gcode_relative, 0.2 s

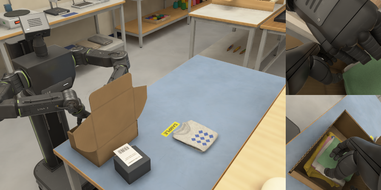R 463 -91 114, 0 -26 -97, 0 97 -26, 28, tips 13 19 104, 18 60 105, 3 60 105, -10 60 103, -23 62 91. L 553 -87 114, 14 -7 -99, 0 100 -7, 29, tips 12 -19 104, 18 -60 105, 3 -60 105, -10 -60 102, -23 -62 91. Base. Camera 1283 -582 882, -56 62 -55, 76 65 -4

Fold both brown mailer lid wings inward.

T1 G91 G1 X-1.3 Y-2.5 Z12.8 A1.5 B0.0 C-1.5 S28.5
T2 G91 G1 X-1.1 Y1.6 Z12.8 A0.0 B0.1 C0.7 S29.0
